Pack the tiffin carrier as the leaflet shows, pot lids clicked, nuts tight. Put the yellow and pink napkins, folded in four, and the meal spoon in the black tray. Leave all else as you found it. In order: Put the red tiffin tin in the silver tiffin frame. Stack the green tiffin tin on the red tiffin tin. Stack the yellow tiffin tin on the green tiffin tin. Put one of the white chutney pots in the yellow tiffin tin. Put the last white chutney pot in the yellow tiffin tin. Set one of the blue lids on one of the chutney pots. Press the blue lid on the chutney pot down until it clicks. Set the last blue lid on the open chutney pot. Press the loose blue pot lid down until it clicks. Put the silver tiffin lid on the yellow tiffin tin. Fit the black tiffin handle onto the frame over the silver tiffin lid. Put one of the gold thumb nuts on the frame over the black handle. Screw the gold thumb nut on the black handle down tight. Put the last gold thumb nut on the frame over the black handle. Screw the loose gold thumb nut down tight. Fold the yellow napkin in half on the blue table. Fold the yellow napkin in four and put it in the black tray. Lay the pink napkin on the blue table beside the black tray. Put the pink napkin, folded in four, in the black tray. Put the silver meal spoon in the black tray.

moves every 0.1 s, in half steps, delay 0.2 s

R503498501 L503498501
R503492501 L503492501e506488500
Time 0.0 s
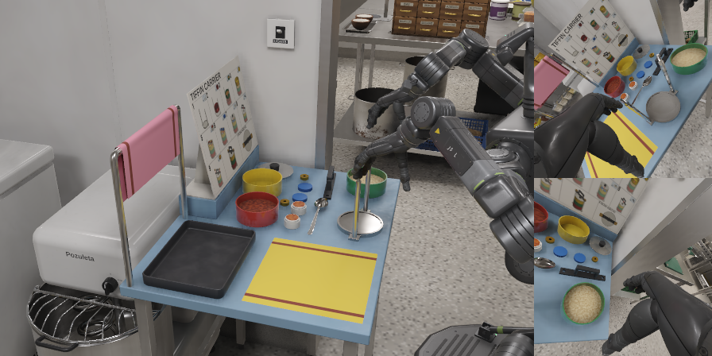C527 R587655640500600500423500563096t515488623i521606624m504606625r487607622l472604602e653608689 L568651553500600500577500436096t515512623i521394624m504394625r487393622l472396602e618637474

R504478499e502484495 L504480500e516468496
R504462499501500502500e507470491 L504462499501500502500e520446492
R504450500e509458490 L504450499e518434491
R504442500e511452489 L504442500e510432492
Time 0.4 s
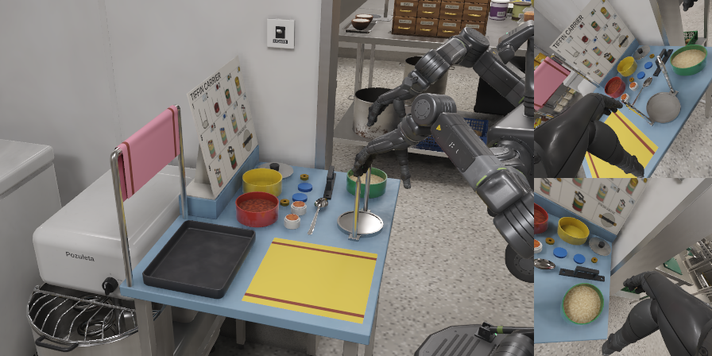C527 R587650640500600500423500564096t515488623i521606624m504606625r487607622l472604602e654605688 L569647553500600501577500436096t515512623i521394624m504394625r487393622l472396602e620631474

R503446501e511454489 L503446501e504436494
R501454502e509456490 L499454503e504442494
R499462503e507460491 L499460503e502448495
R499460503e507462491 L500458504e500450496
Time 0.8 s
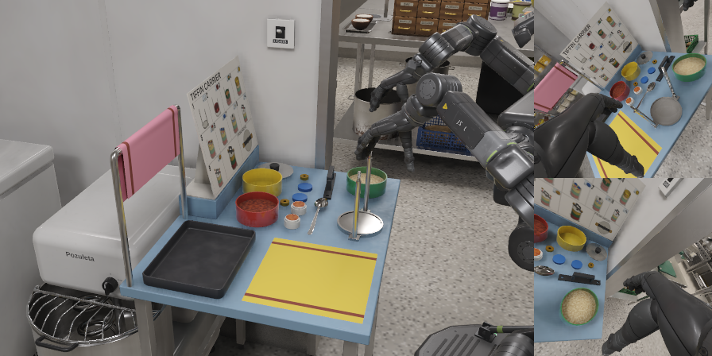C527 R587639640500600501423499563096t515488623i521606624m504606625r487607622l472604602e657595686 L569636553500600501577501436096t515512623i521394624m504394625r487393622l472396602e622617472

R499462503e506464493 L501460504e500452496
R501464504e506462493 L501460504e502450495
R501462504e506460493 L500460504e502446495
R500468504e504464494 L500466504e505444496
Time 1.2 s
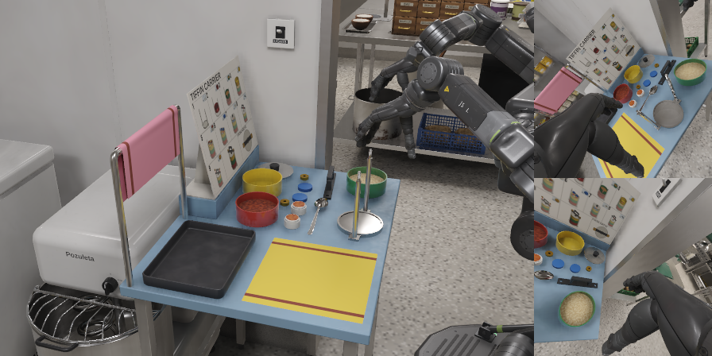C527 R587631640500600500423499563096t515488623i521606624m504606625r487607622l472604602e658587685 L569628553500600501577501436096t515512623i521394624m504394625r487393622l472396602e621606471

R498482505e500476496 L499480503e507456497
R499496503499500498500 L499492503499500498500e506478498
hold
R499498503
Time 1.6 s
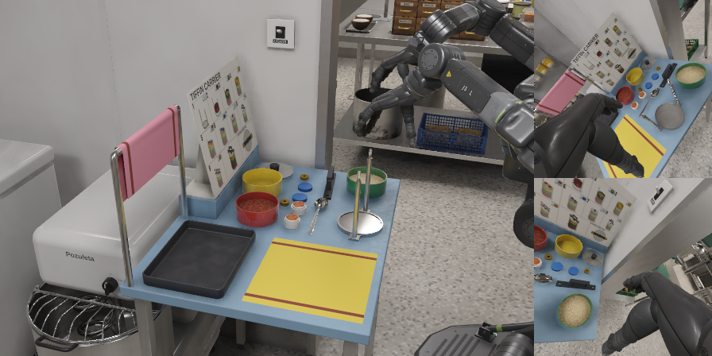C527 R587627640500600500423500563096t515488623i521606624m504606625r487607622l472604602e659582684 L569624553500600501577500436096t515512623i521394624m504394625r487393622l472396602e622597471

hold
hold
hold
B501505506
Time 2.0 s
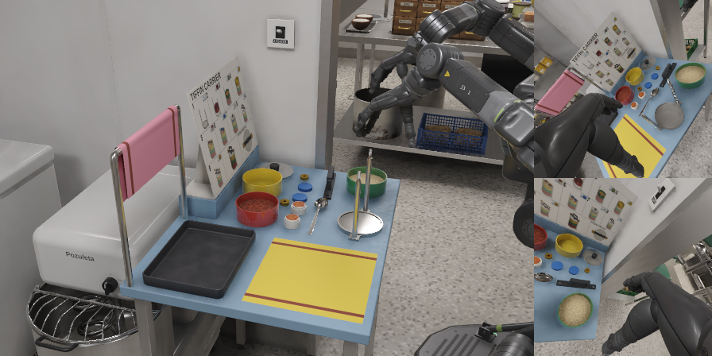C527 R587627640501600500423500563096t515488623i521606624m504606625r487607622l472604602e659582684 L568624553500600501577500436096t515512623i521394624m504394625r487393622l472396602e622597471

B503515517
R497500499 B504526530
R493500494500500500500 B505536541
B506545550
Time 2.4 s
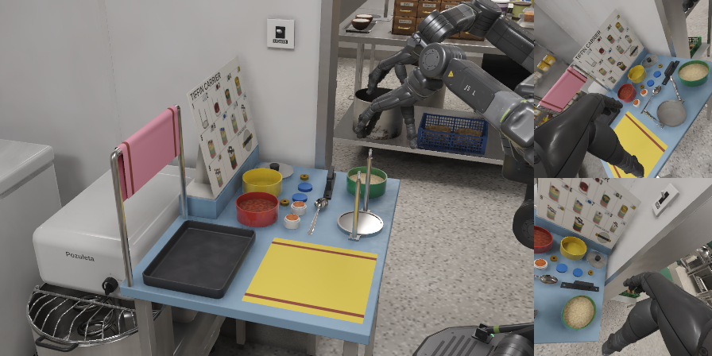C527 R581627633500600500420500560096t515488623i521606624m504606625r487607622l472604602e649582679 L567623545500600500580500440096t515512623i521394624m504394625r487393622l472396602e623597464

B507550556
B507552560
B507551559
B506549555
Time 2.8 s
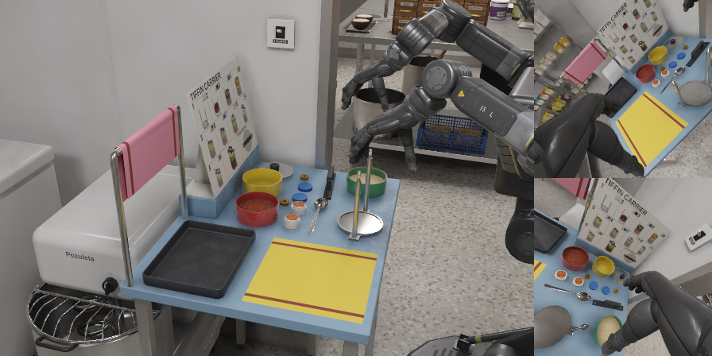C527 R558627599500600500411500545096t515488623i521606624m504606625r487607622l472604602e619582658 L559624510500600501589500454096t515512623i521394624m504394625r487393622l472396602e629597441

B506543549
B505536541
B504526531
B502515518
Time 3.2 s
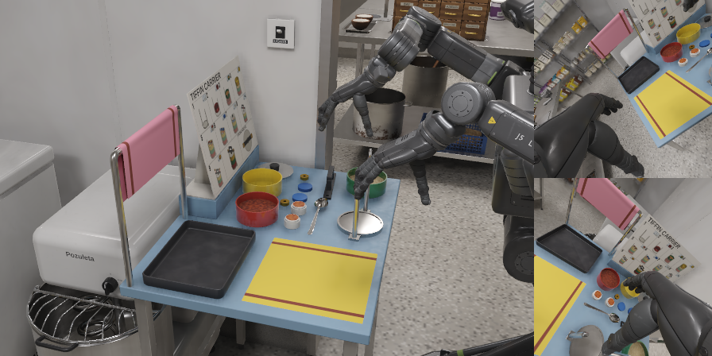C527 R544627566500600500405500531096t515488623i521606624m504606625r487607622l472604602e596582634 L558624478500600501595500468096t515512623i521394624m504394625r487393622l472396602e638597421

hold
hold
hold
L498500500
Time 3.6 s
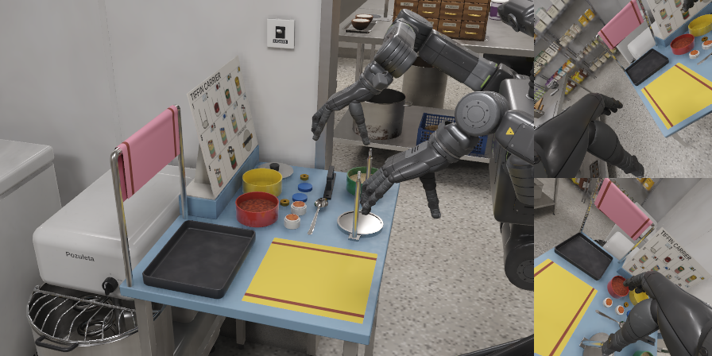C527 R543627560500600500404500529096t515488623i521606624m504606625r487607622l472604602e592582630 L560623473500600501596500471096t515512623i521394624m504394625r487393622l472396602e640597418

hold
hold
hold
hold
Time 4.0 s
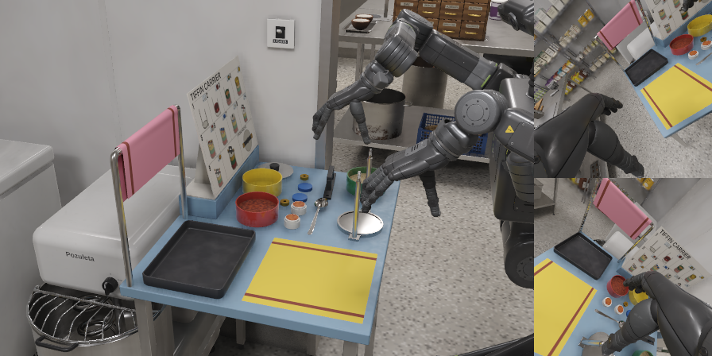C527 R542627559500600500404500528096t515488623i521606624m504606625r487607622l472604602e591582629 L559624472500600501596500471096t515512623i521394624m504394625r487393622l472396602e641597418

hold
hold
E499501
E486513
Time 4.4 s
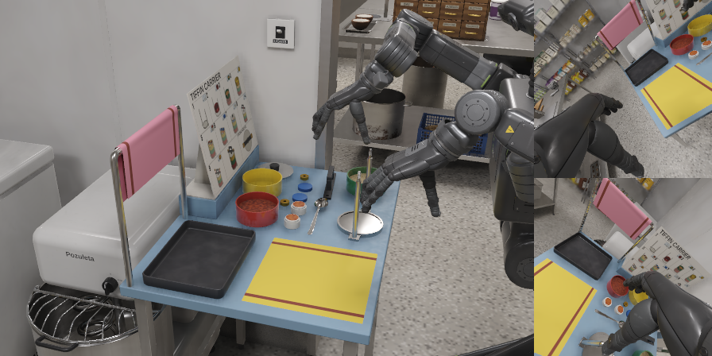C527 R542627560500600500404500529096t515488623i521606624m504606625r487607622l472604602e592582629 L559624473500600501596500471096t515512623i521394624m504394625r487393622l472396602e641597418

E459537
E431563
E417576
E425569
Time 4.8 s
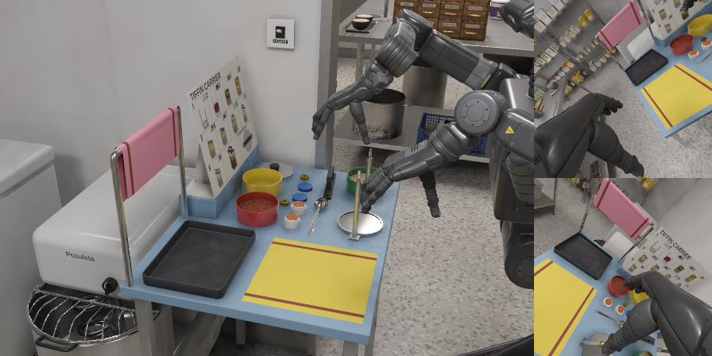C527 R542627560500600500404500528096t515488623i521606624m504606625r487607622l472604602e592582629 L559624472500600501596500471096t515512623i521394624m504394625r487393622l472396602e641597418

E451545
hold
hold
hold
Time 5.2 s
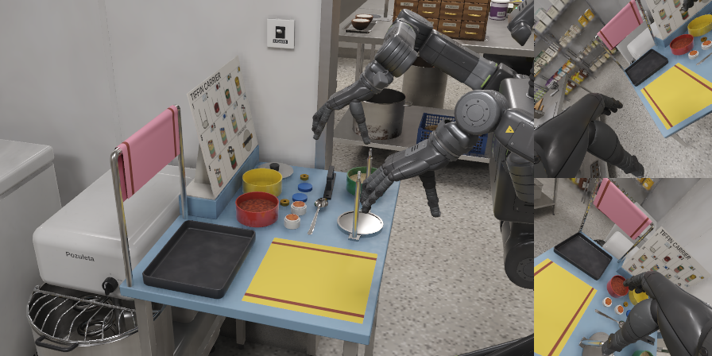C527 R542627560500600500404500528096t515488623i521606624m504606625r487607622l472604602e592582629 L559624473500600501596500471096t515512623i521394624m504394625r487393622l472396602e641597418

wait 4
Rt500496499i500505498m500502499r500501500
Rt499488494i500514493m500509495r500506497l500502498
Rt498482489i500518489m500517489r500510494l499507495
Rt502481486i500515488m500518487r500518487l498516487
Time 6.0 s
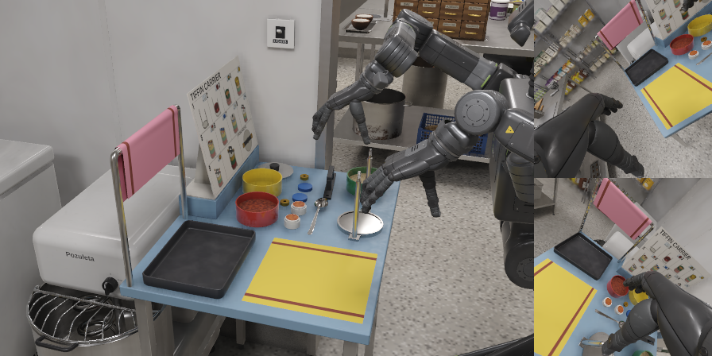C527 R542627560500600500404500528096t515486622i521608623m504607625r487607622l472604602e592582629 L559624472500600501596500471096t515512623i521394624m504394625r487393622l472396602e641597418

Rt502487488i500514487m500513489r500518486l497519483
Rt501493493i500509490m500509492
Rt498497497i500506494m500505496r500507494
Rt499499499l500503496
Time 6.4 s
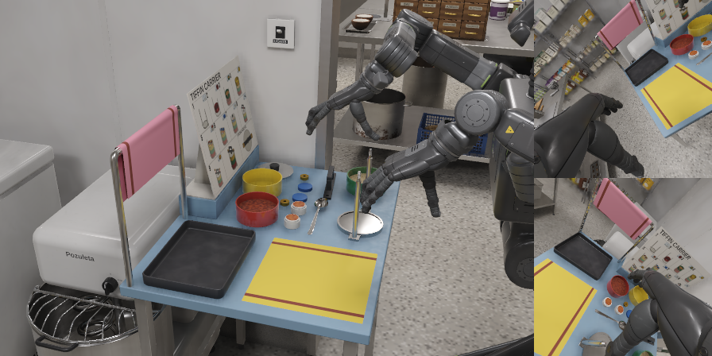C527 R542627560500600500404500528096t516465608i521626610m504627611r487627608l470620589e592582629 L559624472500600501596500471096t515512623i521394624m504394625r487393622l472396602e641597418

R498500505r500501499 L498498505500502500500
R487506512500498500500 L494504511503508501500
R474512521500496500500 L487510520506516504500
R461518531500494500500 L480514530507524506500
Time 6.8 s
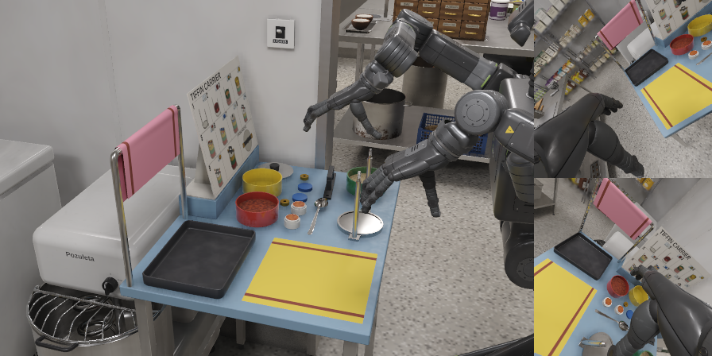C527 R542627560500600500404500528096t515464606i521630607m504630608r487631604l470624585e591582629 L559624473500600501595500470096t515512623i521394624m504394625r487393622l472396602e640598417

R453522538500492500500 L474518538509528507500
R450526542500492500500 L473520541512530508500
R450526542500492500500 L473520541512532508500
R450526542500492500500 L473520539512532508500
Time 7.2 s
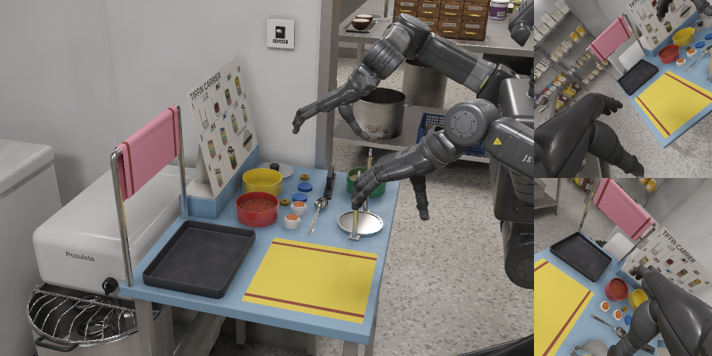C527 R534631566500600500403500524096t515464606i521630607m504630608r487631604l470624585e591587634 L555627479497600507589506454096t515512623i521394624m504394625r487393622l472396602e634602416

R449524540498492501500 L473520539512532508500
R449524540498492501500 L474520538509532507500
R449524540501492502500 L474520538509530507500
R451524539501492502500 L473522539512530508500
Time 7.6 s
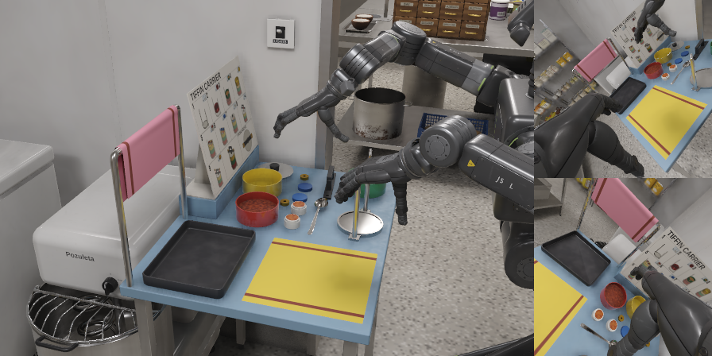C527 R523637574501600500402501518096t515464606i521630607m504630608r487631604l470624585e590593638 L549632487494598517575516436096t515512623i521394624m504394625r487393622l472396602e626607415

R453526538498492501500 L474522538512532508500
R455526538498492501500 L474520538512532508500
R456530535501492502500 L475520540512532508500
R459534532501492502500 L474520538509530507500
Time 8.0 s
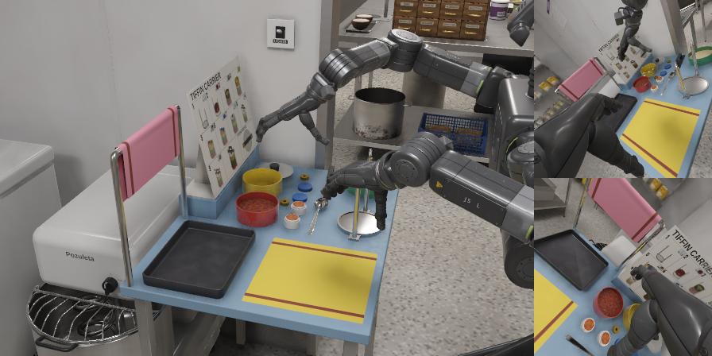C527 R512643582501600500401501512096t515464606i521630607m504630608r487631604l470624585e590598639 L543637496494596526557525422096t515512623i521394624m504394625r487393622l472396602e616611416

R464540528500492500500i500499500r500498502l500500499 L474520538509530507500
R467544524t500505504i500497502m500498501 L475520540512532508500
R470548521t500503503i500497503m500497503r500498502l500500501 L473522541512532508500
R474552517499498503500t500506505i500497503m500498501r500498502 L474520538512532508500
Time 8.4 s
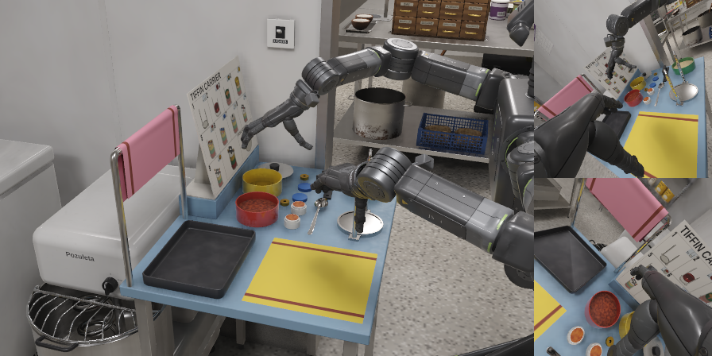C527 R503651588501600500400501506096t515464606i521629607m504630608r487630605l470623586e588605639 L537641504496594535537534413096t515512623i521394624m504394625r487393622l472396602e604616418

R477556513499496503500t500516509i500491505m500495502r500498502l500500501 L474520538512532508500
R479560513t500501501i500499500m500499500r500498502 L474520538510532509500
R481560512500498500500t500507504i500495503m500497502r500498502l501498502 L474520538510530509500
R484554509t500493497i500502500m500500502 L477518535509528507500
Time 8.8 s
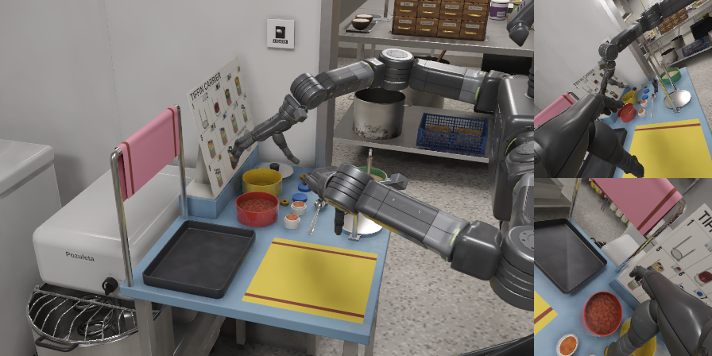C527 R497662591500600500400500504096t515475614i521623612m504626610r487627608l470622587e586612637 L531646512500590543514543411096t515512623i521394624m504394625r487393622l472396602e590622424

R488546507501498502500t500500501m500501500r500498501 L482514531509524505500
R491534506t501515507i500493504m500496502 L487510522506518504500
R496522506t500501501i500499501m500499501 L491506516503512503500
R499508503t500511505i500493503m500495502
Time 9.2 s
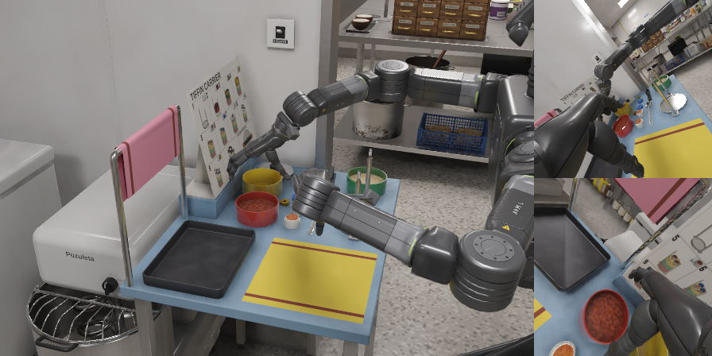C527 R493674593500600500400500503096t515473614i521624612m504626612r488625609l471618591e585618635 L526650519505587549494549413096t515512623i521394624m504394625r487393622l472396602e581628431

Rt500488494i500505498m500501501 L501498504501502502500
hold
R503498501m500502500
hold
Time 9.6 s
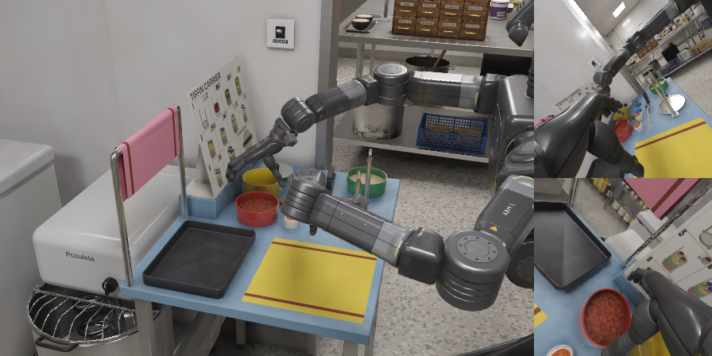C527 R493676593500600500400500503096t515477616i521621614m504623614r488625609l471618591e585619634 L525651520506586550490550414096t515512623i521394624m504394625r487393622l472396602e579629432

hold
hold
R505496502 L505496502
hold
hold
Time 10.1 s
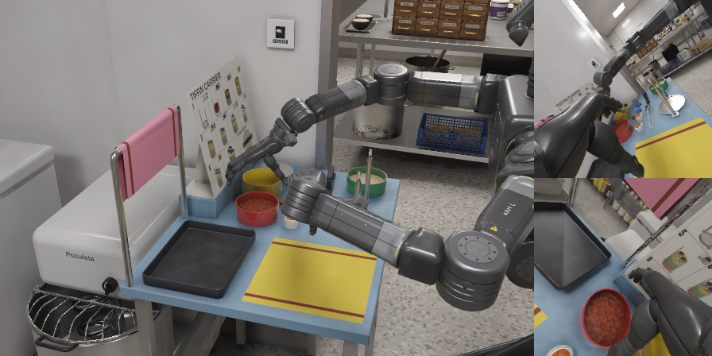C527 R493676593500600500400500503096t515470612i521624613m504624614r488625609l471618591e585619634 L525651520506586550490550414096t515512623i521394624m504394625r487393622l472396602e579629432

R503496501
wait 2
R503506501
R503520501 L503496501
R501540502
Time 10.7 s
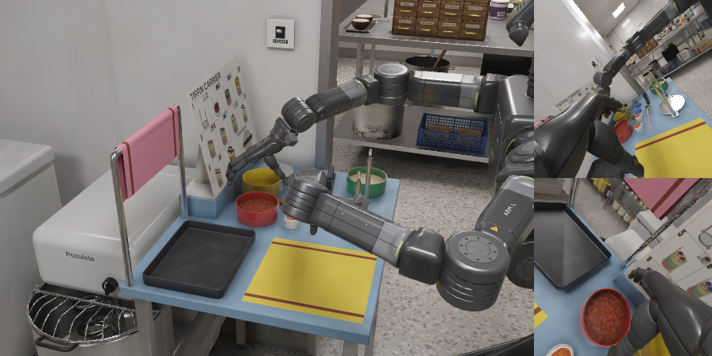C527 R493676594500600500400500503096t515470612i521624613m504624614r488625609l471618591e585619635 L525651521506586550490550414096t515512623i521394624m504394625r487393622l472396602e579628432

R500554504
R500556504
R501550502
R501540502
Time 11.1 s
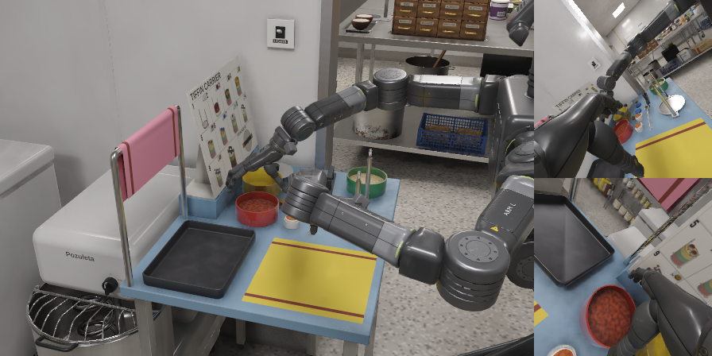C527 R492685594500600500400500503096t515470612i521624613m504624614r488625609l471619591e585624633 L525651520506586550490550414096t515512623i521394624m504394625r487393622l472396602e579628432

R501528504500500500500
R503514501
R503506501
hold
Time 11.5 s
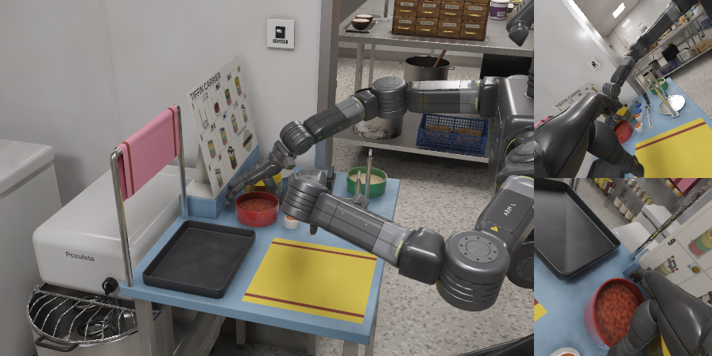C527 R492693594500600500400500503096t515470612i521624613m504624614r488625609l471619591e584628632 L525651520506586550490550414096t515512623i521394624m504394625r487393622l472396602e579628432

hold
Ri500498501l500500501
Rt500505503i500493505m500495504r500496504l500495505
hold
Ri500494504m500495504r500495504
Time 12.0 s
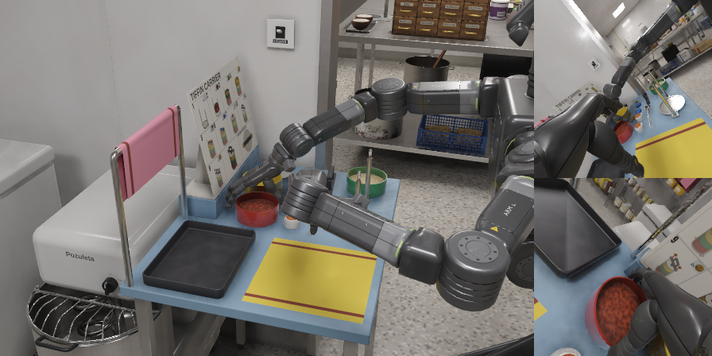C527 R492694594500600500400500503096t515470612i521623613m504624614r488625610l471618591e584628631 L525651520506586550490550414096t515512623i521394624m504394625r487393622l472396602e579628432

R503496501t500499500i500494504m500495504r500494504l501495504
Rt500497498i500494504m500495504r500494504l500495504
Ri500499500m500494503r500495503l500495503
Ri500501499m500494503r500495503l500495504
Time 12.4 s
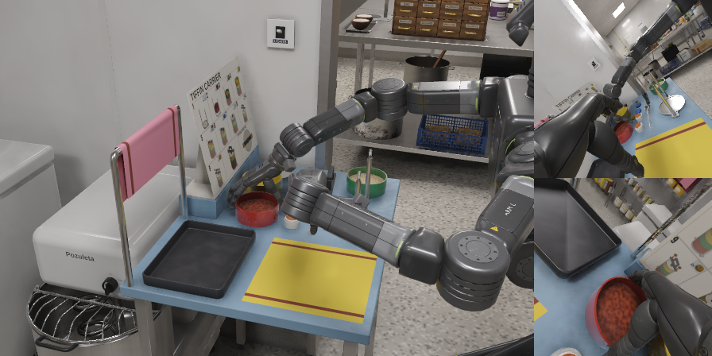C527 R492694594500600500400500503096t515473615i521616619m504617619r488618615l472612597e584628632 L525651520506586550490550414096t515512623i521394624m504394625r487393622l472396602e579628432

Rm500494503r500495503l500494504
Rm500495503r500495503
Rm500498502r500495503
Rt500506504i500495502m500498500r500497501l500502499
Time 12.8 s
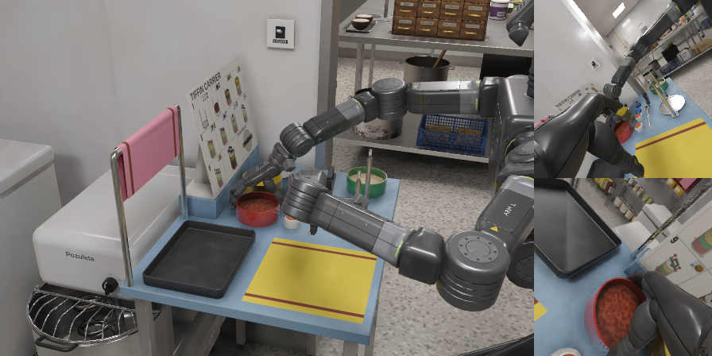C527 R492694594500600500400500503096t515470613i521616618m504611623r488611619l472605602e584628632 L525651520506586550490550414096t515512623i521394624m504394625r487393622l472396602e579628432

Rt500513507i500491504m500496500
Rt500518508i500489504m500494500
Rm500493501
Rt500514504i499487505m500487503r500497501l500497502
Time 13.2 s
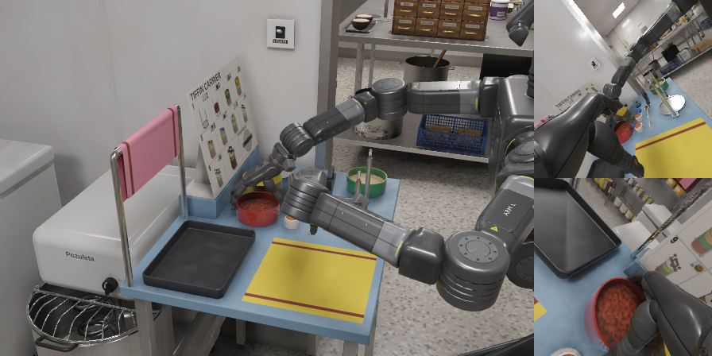C527 R492694594500600500400500503096t516476617i521612620m504610623r488608621l472605602e584628632 L525651520506586550490550414096t515512623i521394624m504394625r487393622l472396602e579628432

Rt499512503i499486505m501485503r500498501
Rt498510503i499484506
Rt496510502r500497501
hold
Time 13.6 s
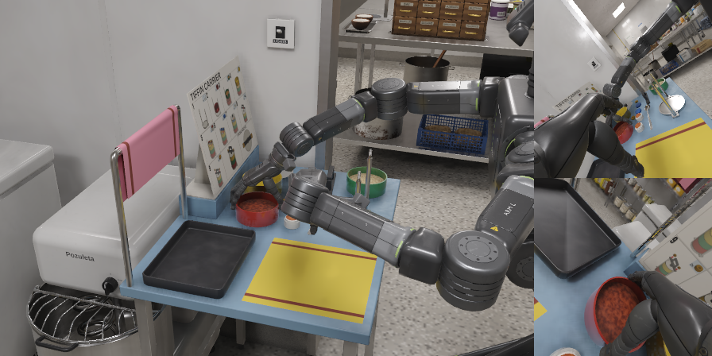C527 R492693594500600500400500503096t517481619i521613620m503611624r488608621l472603603e584628632 L525651520506586550490550414096t515512623i521394624m504394625r487393622l472396602e579628432

hold
R503494501t496509502
R503488501
R501480502
R501472502t495508502r501495502
